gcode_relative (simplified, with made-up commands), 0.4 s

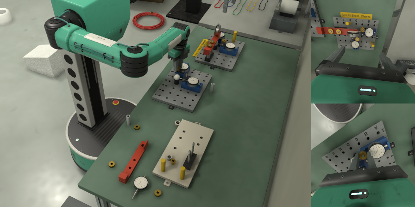R 470 105 87, 0 0 -100, 22 98 0, 25. L 551 502 272, 0 0 -100, 0 100 0, 110. Base. Camera 1019 -974 1028, -38 60 -71, 85 53 0

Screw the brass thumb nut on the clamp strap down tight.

T1 G91 G1 X-0.3 Y-0.2 Z0.0 A-0.1 B0.0 C-47.7 S13.6
